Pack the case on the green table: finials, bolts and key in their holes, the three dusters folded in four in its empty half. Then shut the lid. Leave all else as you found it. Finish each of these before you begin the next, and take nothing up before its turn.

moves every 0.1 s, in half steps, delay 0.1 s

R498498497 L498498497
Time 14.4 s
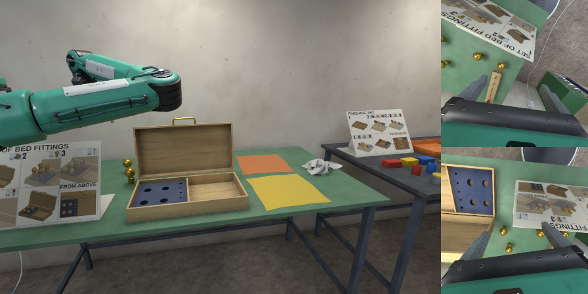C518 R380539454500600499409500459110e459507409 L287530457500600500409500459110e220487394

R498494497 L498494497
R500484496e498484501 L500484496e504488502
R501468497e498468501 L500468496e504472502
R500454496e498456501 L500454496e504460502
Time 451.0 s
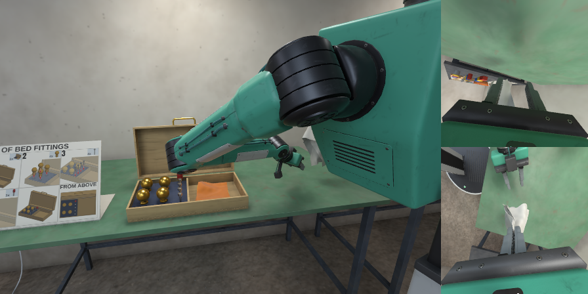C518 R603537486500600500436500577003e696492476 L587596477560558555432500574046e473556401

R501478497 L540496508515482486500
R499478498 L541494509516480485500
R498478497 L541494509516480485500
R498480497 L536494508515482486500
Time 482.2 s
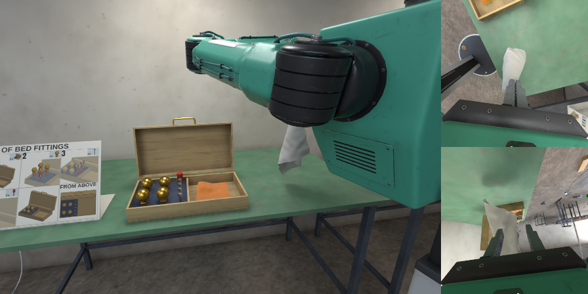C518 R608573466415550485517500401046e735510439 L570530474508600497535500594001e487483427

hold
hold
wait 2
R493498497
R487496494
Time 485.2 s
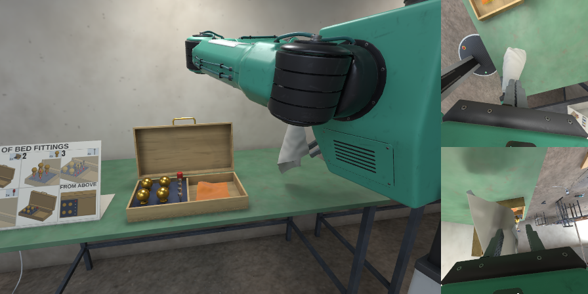C518 R586575462415550485517500402046e721517457 L570530474508600497535500594001e487482427

hold
R498498497502500499460
R498498497502500499460
R498498497500500500460
R498500497500500500475
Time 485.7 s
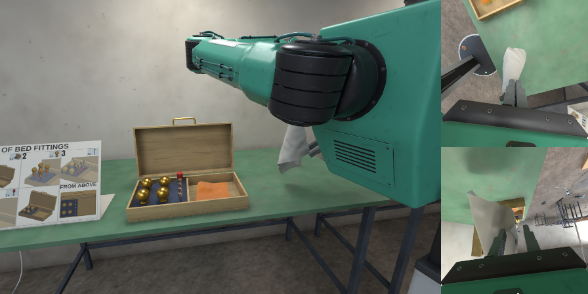C518 R586575462415550485517500402014e721517457 L570530474508600497535500594001e487482427

hold
hold
hold
hold
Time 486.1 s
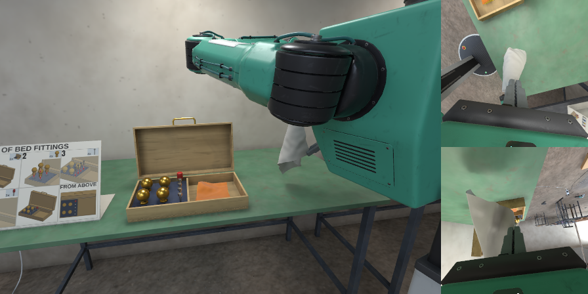C518 R586576462415550485517500402002e720517457 L570531474508600497535500594001e487482427

hold
R506492498500500496500 L497500495501496502500
R516488499501500490500 L496502490501490502500
R526482500504500483500 L493504485502486503500
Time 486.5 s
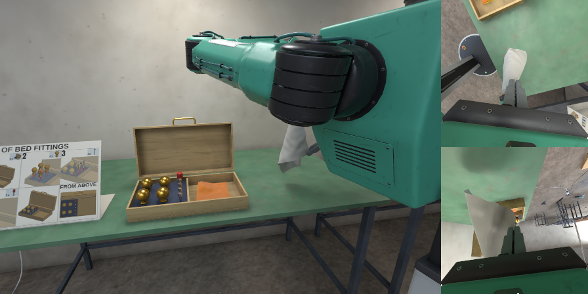C518 R587575462416552485517499402002e721516456 L570531474508600497533500594001e487482427

R533478500506500480500 L493506481500482504500
R539472502506500475500e516464488 L492508479500480504500
R543470504503502472500 L492508479500478504500
R545468504505500471500 L492510479502478506500
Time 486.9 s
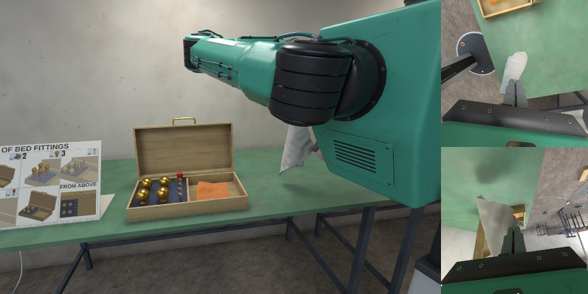C518 R595570463425565487517500401002e725509453 L568533471505600498521501598001e485481426

R547468503507500470500 L491512478502478506500
R543468501506500468500 L491512475502480506500
R539468499504502469500 L492512472502482506500
R537466495504500469500 L492514472500484507500
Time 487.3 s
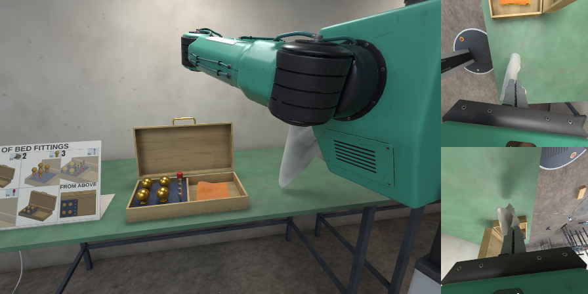C518 R604564464441580490517500401002e727505450 L567535467501600500506500600001e483480425

R537466495506500468500 L492514472500484507500
R535468495506500468500 L493514471500486507500
R532468494506500468500 L493514471500488507500
R529468493506500468500 L495516470500490507500
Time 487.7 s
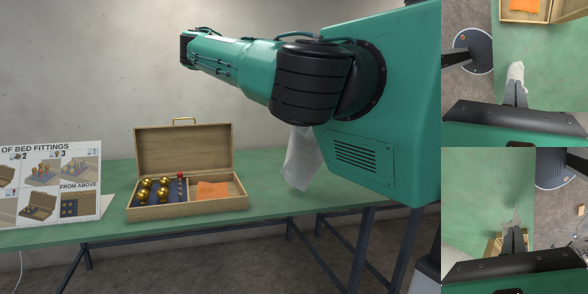C518 R612558463460591494517501401002e726501452 L565539461495600500495500600001e483480424

R528466492504500469500 L495516470500490507500e502492499
R529466489504500469500e474470526 L495516470500490507500
R529466489504500469500e472470527 L495514470499490506500
R525468491505498471500 L495514470499492506500
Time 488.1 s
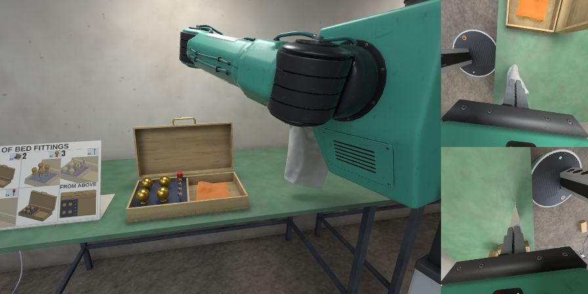C518 R619551462481598497516501401002e722496457 L565542456490600499488500599001e483478424

R522472493505500473500 L496514474499494506500
R517478494503500479500 L496510479499494506500
R513482494502500485500 L498506485
R506490494 L498502489
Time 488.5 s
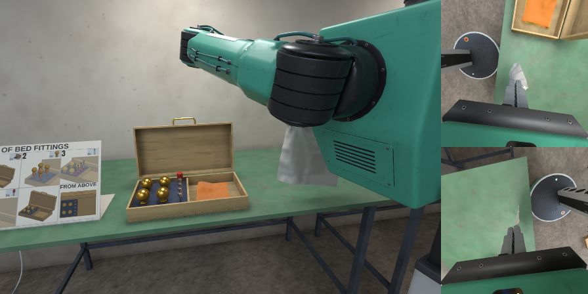C518 R624546461498600500517500401002e718493460 L564545451487599497483500599001e484478424

hold
R500498496
hold
L499500498501498502500
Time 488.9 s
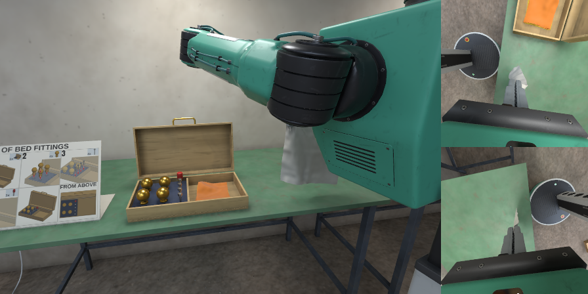C518 R624545461500600500517500401002e718493461 L564545451487599497483500599001e484479424

hold
hold
hold
hold
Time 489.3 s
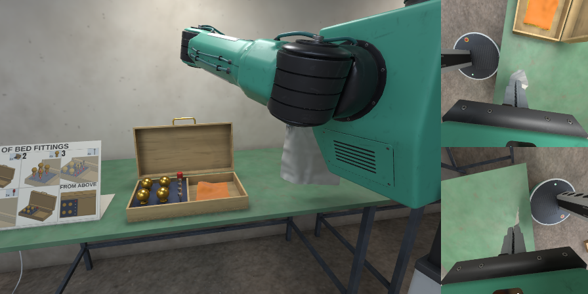C518 R624545461500600500517500401002e718493461 L564546451486599498483500598001e484478424

hold
hold
hold
hold
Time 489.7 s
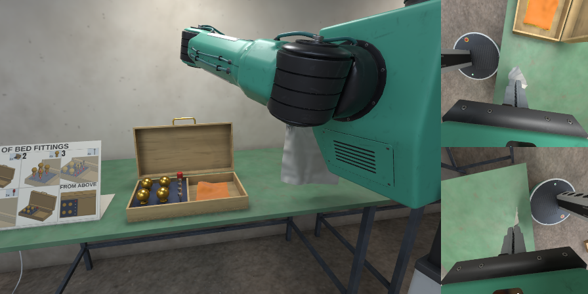C518 R624545461500600500517500401002e718493461 L564546451486599498483500598001e484478424

hold
hold
hold
hold
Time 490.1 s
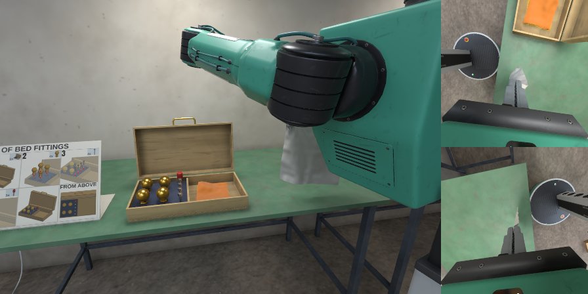C518 R624545461500600500517500401002e718493461 L564546451486599498483500598001e484478424

hold
R499500498 L498500497499500503500
R499502498 L495502496498500508500
R501504497 L495504496498500515500
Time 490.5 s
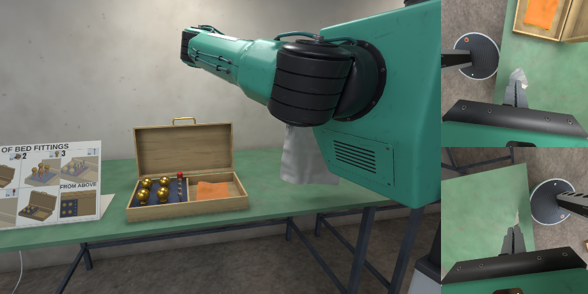C518 R624546461500600500517500401002e718493461 L564546451484599497483500599001e485478425

R502506496 L495506496497500518500
R503508498 L495508496498500523500
R502508499 L492510495497500525500
R502508499 L492510495495500527500
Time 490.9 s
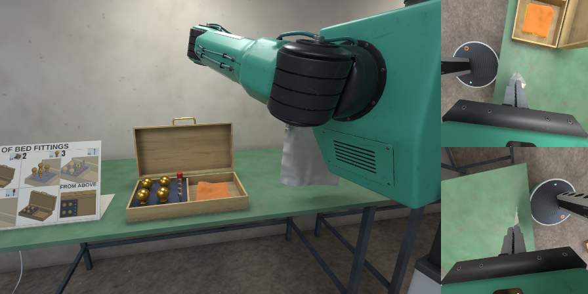C518 R625547461500600500517500401002e718494460 L563548451471595495483500599001e493476428

R501508497 L491508496495498527500e548488517
R502508496 L492508495496498524500e552472512
R503506498 L492506495498500523500e554462506
R503504498 L493504497497500518500e544474506
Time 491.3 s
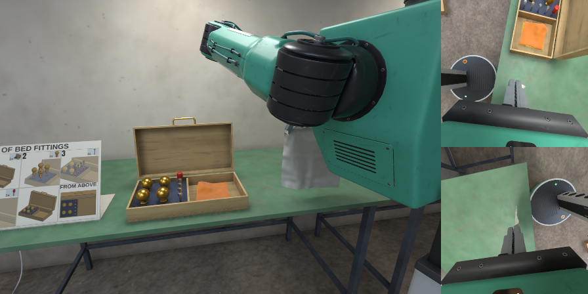C518 R625550461499600500517500401002e718494460 L562550450454589492482500598001e503471431

R502504496 L495504496499500513500
hold
L492500495499500503500
hold
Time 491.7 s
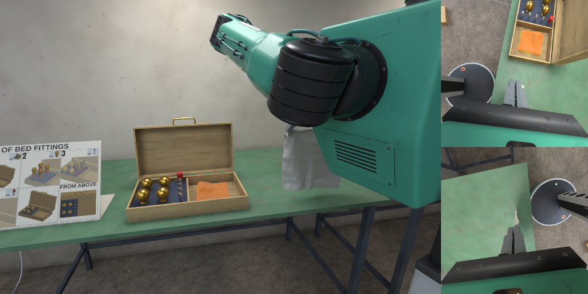C518 R625551461499600500517500401002e718495460 L561550450448585492483499599001e507469431

hold
hold
R503498498
hold
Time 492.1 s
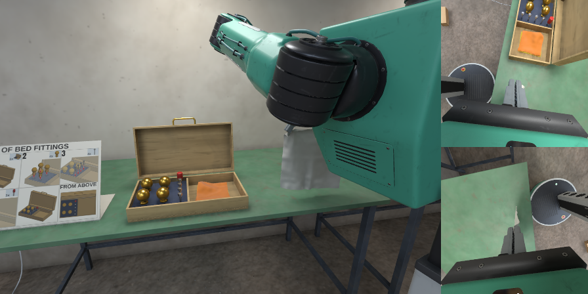C518 R625550461499600500517500401002e719495460 L561550450448585491483500599001e507469431

hold
L495500496
hold
hold
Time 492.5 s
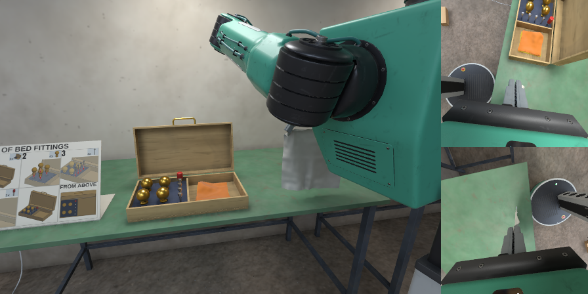C518 R625550461499600500517500401002e719495460 L561550450448585491483500599001e507469431

hold
hold
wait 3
R503504493 L497506492500500500500
R505512490 L500516488499500498500
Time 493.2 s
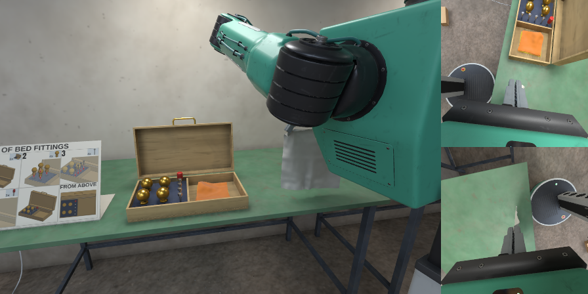C518 R625551461499600500517500401002e719495460 L561550450448585491483500599001e507470431

R506522487499500498500 L503528486501500497500
R505530490498500497500 L502536489501500497500
R503538498493500497500 L499542498501500497500
R501542509492500498500 L495546508
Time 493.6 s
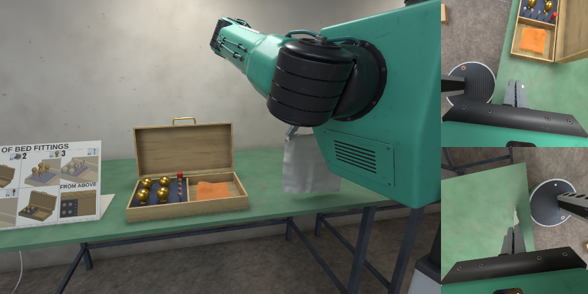C518 R626556460500600499517499401002e719497460 L563556449450586491483500599001e507474433

R499544517491500496500 L494546516501498497500
R498542523491500496500 L492542521e500526507
R497538525489500498500 L490540525500500496500e499524506
R498536527489500498500e482504513 L489538528500500496500
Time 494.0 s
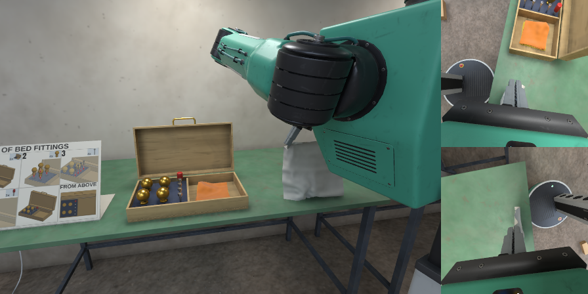C518 R625565464502600491517491402002e716500462 L562565453451587491482500598001e507480435

R498536530489500498500 L490538530500498496500
R496534531491500496500 L490536530
R496534531491500496500 L490534532500500496500
R497534533491500496500 L490534532500500496500
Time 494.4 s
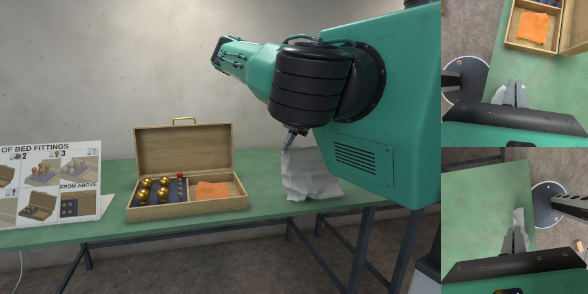C518 R624573470503599484517483403002e713502466 L561573459454588490482502598001e507486436

R497532533489500498500 L489534531498498494500
R497532533489500498500 L489534531498498494500
R495532534492500498500 L488534534501500494500
R495532534492500498500 L488534534501500494500e506526506
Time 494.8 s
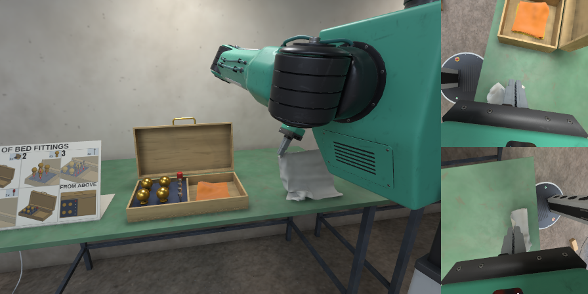C518 R623580478504597476516476404002e708504469 L560580467458590488481504598001e507492437

R498532534491500496500 L490534532498498494500
R498532534489500498500 L490534532498498494500
R498532534489500498500 L489534535500500493500
R496530535491500496500 L489532535500500493500
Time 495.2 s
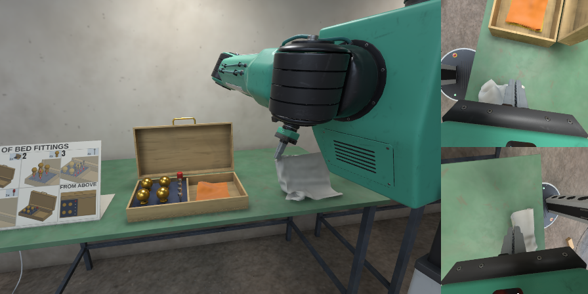C518 R622587485505595469516468406002e703507473 L559587474462592487481505598001e508497437

R496530535491500496500 L488532534500498493500
R498532534492500498500 L490532532500498493500
R498530534492500498500 L488532534500500493500
R498530534491500496500 L488532534500500493500
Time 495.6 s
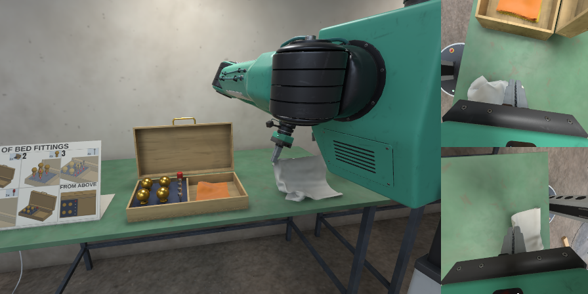C518 R620594493506592462516462409002e696511476 L558594482468594487480507598001e508504438

R496530535491498496500 L488532534500498493500
R496532535493500497500 L489532535500498493500e515534502
R498530534493500497500e457518518 L488532534500500493500e518532503
R498530534492500498500e452518518 L488532534499500491500e517534501
